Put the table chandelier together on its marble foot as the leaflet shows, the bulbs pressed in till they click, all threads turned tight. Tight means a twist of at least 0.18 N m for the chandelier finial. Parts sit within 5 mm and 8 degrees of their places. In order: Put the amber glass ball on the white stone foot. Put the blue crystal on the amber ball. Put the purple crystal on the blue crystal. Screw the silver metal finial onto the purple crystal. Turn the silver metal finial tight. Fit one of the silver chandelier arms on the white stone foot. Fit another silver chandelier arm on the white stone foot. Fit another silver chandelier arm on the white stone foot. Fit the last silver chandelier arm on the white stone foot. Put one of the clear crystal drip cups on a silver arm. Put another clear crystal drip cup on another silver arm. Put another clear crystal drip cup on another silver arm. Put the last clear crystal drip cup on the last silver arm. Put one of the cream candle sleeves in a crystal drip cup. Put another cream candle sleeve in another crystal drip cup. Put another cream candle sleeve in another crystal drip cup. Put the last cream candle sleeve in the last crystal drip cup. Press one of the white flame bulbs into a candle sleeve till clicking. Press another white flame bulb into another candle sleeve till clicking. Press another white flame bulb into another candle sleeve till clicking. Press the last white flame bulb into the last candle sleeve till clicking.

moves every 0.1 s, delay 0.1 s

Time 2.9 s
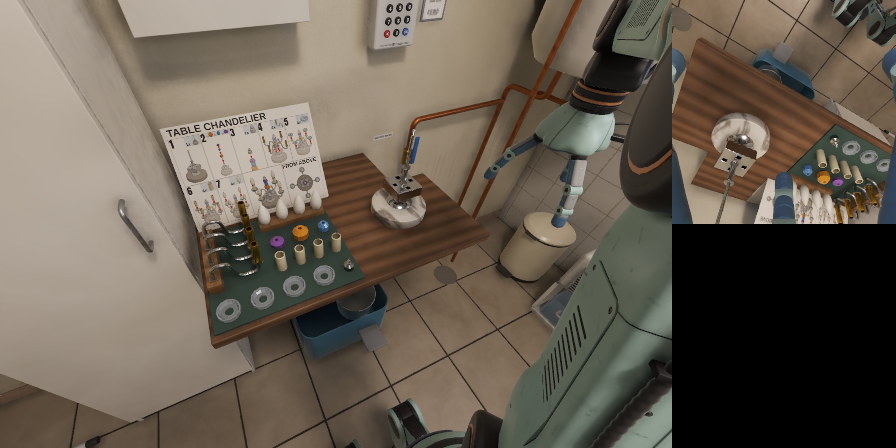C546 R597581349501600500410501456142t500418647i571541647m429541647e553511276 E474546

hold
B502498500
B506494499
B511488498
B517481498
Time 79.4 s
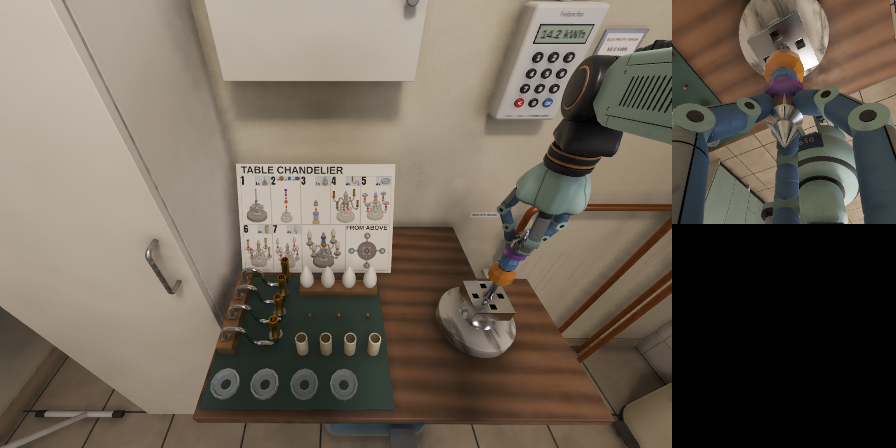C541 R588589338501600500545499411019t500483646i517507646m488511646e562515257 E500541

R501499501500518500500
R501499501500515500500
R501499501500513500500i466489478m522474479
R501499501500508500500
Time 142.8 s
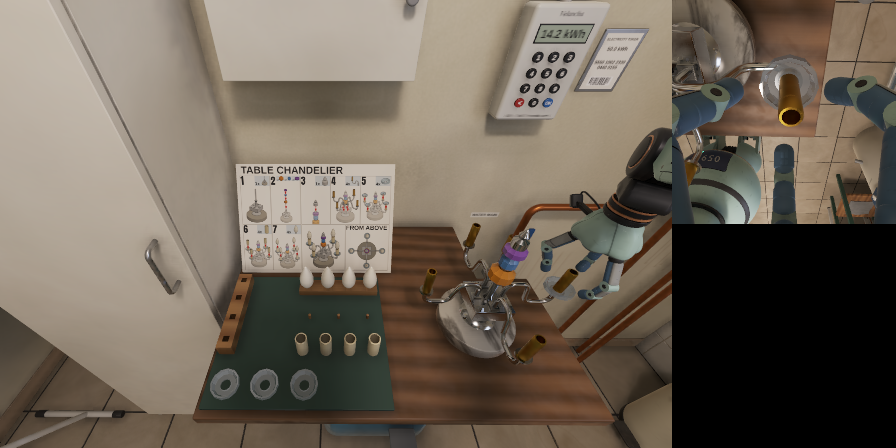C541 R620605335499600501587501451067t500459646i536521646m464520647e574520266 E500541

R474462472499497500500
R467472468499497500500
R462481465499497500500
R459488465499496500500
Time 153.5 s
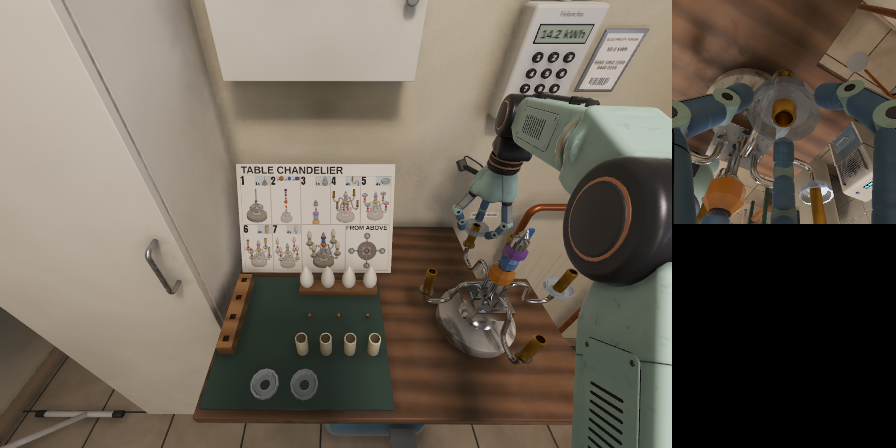C541 R589610373500600499600500499051t500466646i529517646m471516646e569537291 E500541

R500522499m514494496
R500518499t500508498i490494497m510495497
R500510500t500503499i497498499m504498499
Rt500499500i501501500m499500500
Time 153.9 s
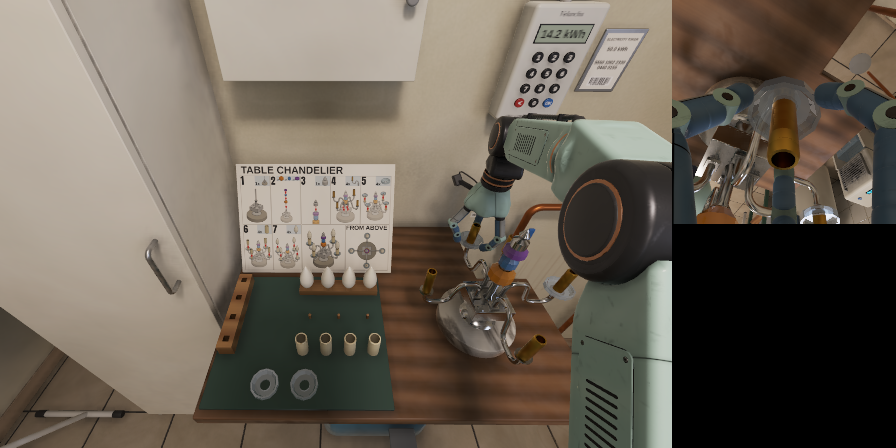C541 R589620373500600498600500499051t500466646i529517646m471517647e570538292 E500541

Rt500497500i503502500m497501500
Rt500495500i504502500m496502500
Rt500494500i505503500m494503500
Rt500496500i503502500m496503500
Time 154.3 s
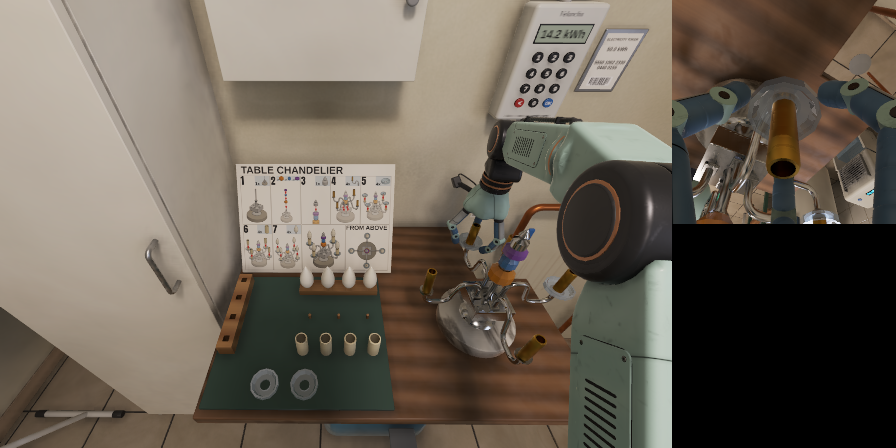C541 R589621373500600499600500499059t500462646i533519646m468518647e570538292 E500541

hold
R500498500t500499500i501501500m498501500
R499490500
R495480500
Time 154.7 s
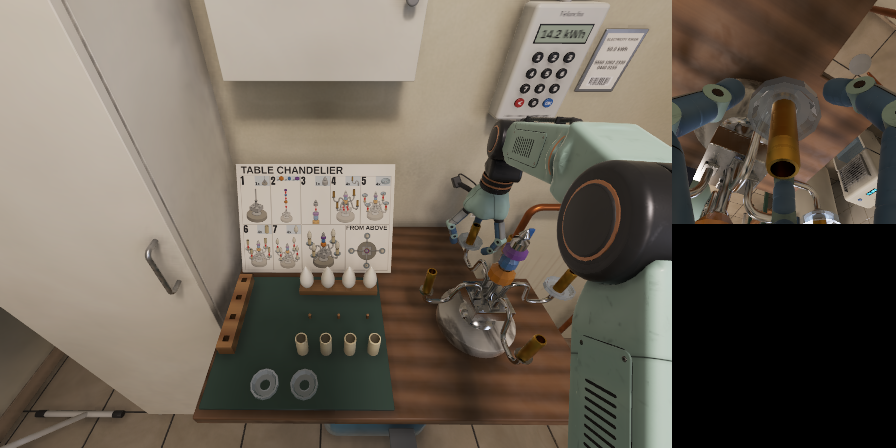C541 R589620373500600499600500499066t500459646i535520646m465520647e570538292 E500541

R482475500
R467476500
R456482498
R450488495
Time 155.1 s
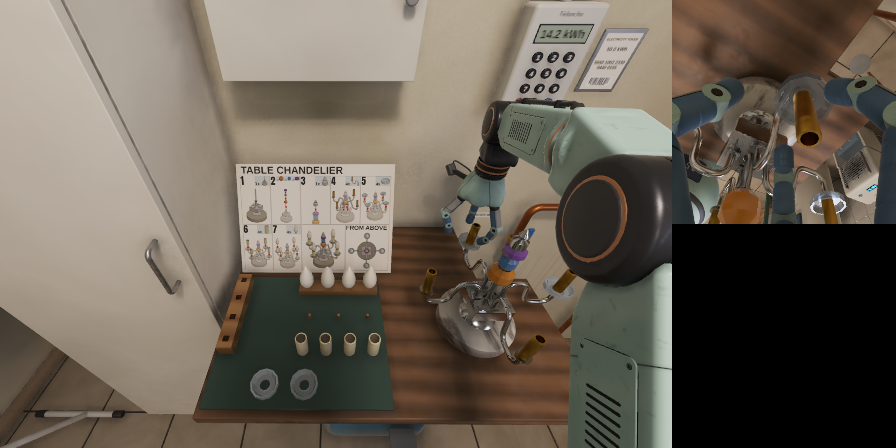C541 R581611373500600499600500499066t500459646i535521646m464520647e566536290 E500541

R449494492
R449498490
R449500488500499500500
R449503486
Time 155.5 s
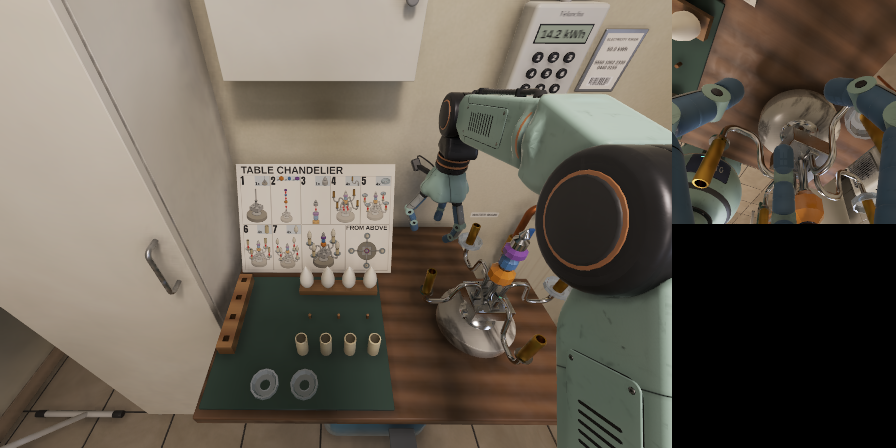C541 R557608369500600499600500499066t500459646i535521646m464520647e556530284 E500541

R450505484
R452507482
R452508479
R453509477
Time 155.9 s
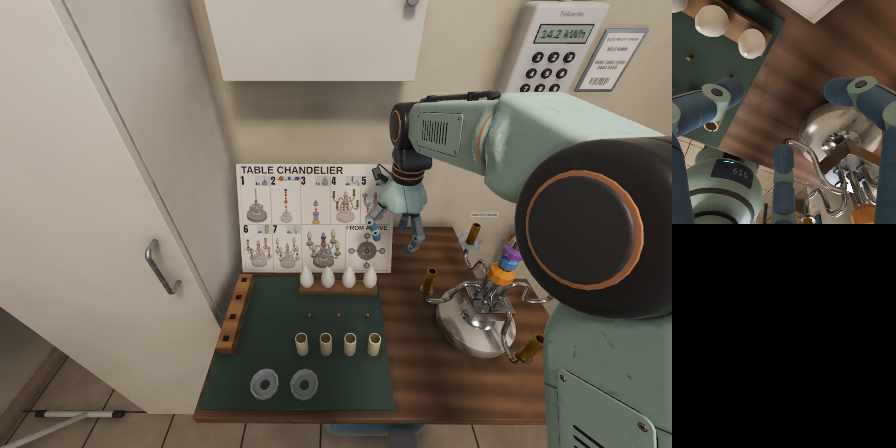C541 R535610362501600499600499500066t500459646i535521646m464520647e549527280 E500541

R455511476
R456512475
R457513473
R458514472
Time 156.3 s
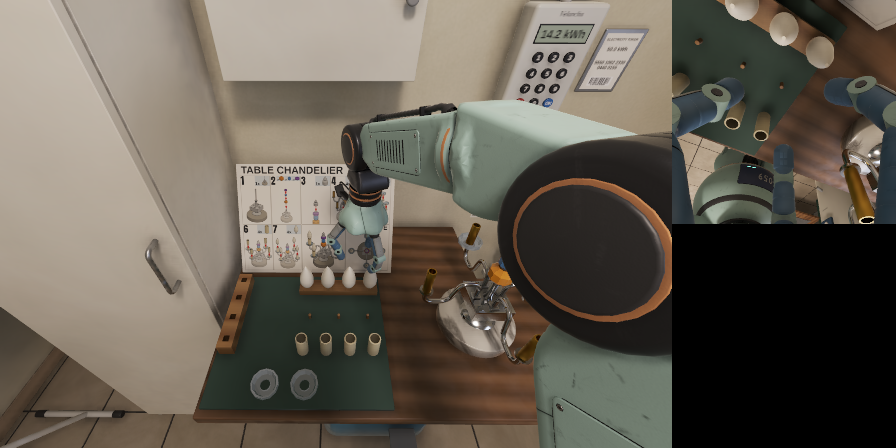C541 R515615352501600499600499500066t500459646i535521646m464520647e543525275 E500541

R460515471
R462516469
R463517467
R464519466501500500500
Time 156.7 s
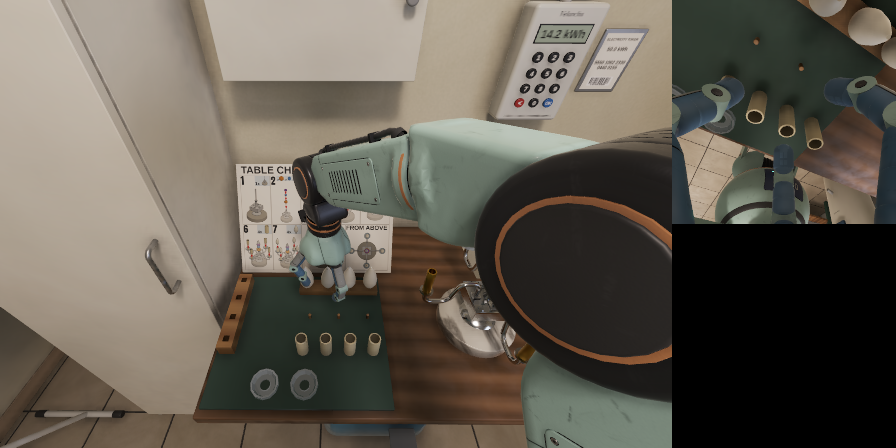C541 R497622338501600500600499500066t500459646i535521646m464520647e538524272 E500541

R466520466
R468521464
R470522463
R472523463
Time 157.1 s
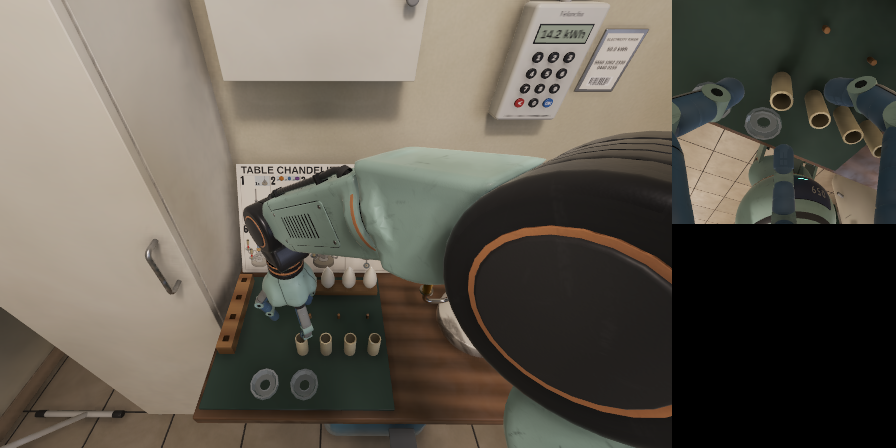C541 R483631323501600501600499500067t500459646i535521646m464520647e532524269 E500541

R474525463
R477526465
R484523473
R491518483
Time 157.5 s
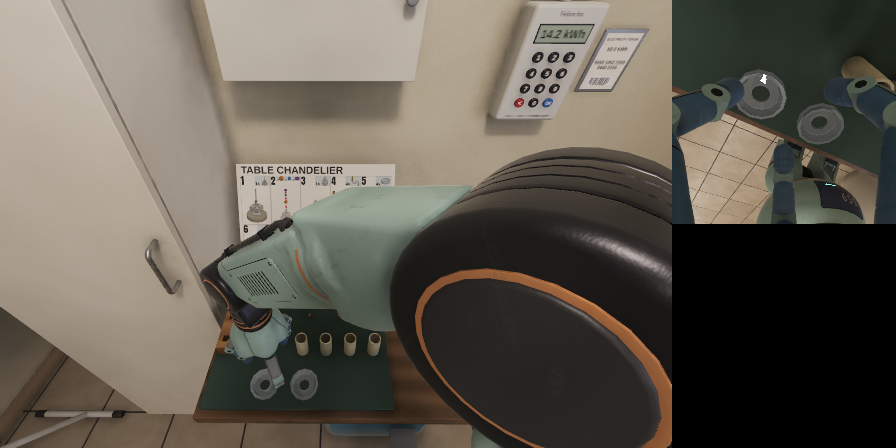C541 R472642308501600501600499500067t500459646i535521646m464520647e525526268 E500541

R496511492
R499506498
hold
hold
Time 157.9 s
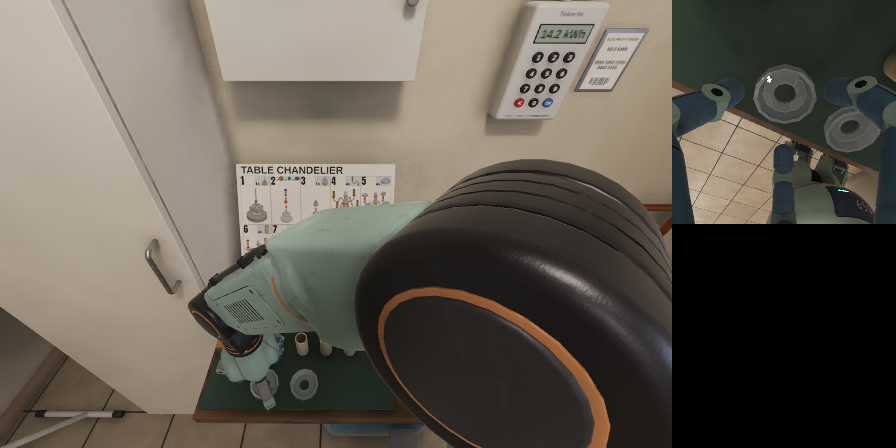C541 R470647305500600500600500500067t500459646i535521646m464520647e523527268 E500541

hold
R500506500
R501512500
R501514500
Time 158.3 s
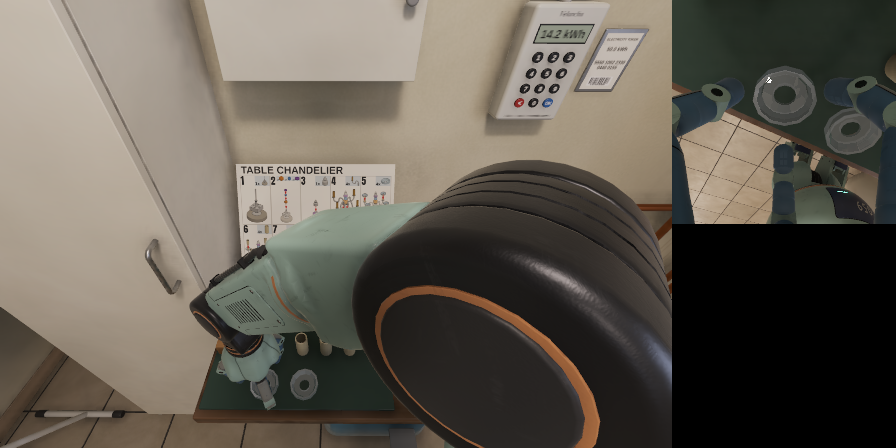C541 R470648305500600500600500500067t500459646i535521646m464520647e522528269 E500541

R500512500
R500508500
hold
hold
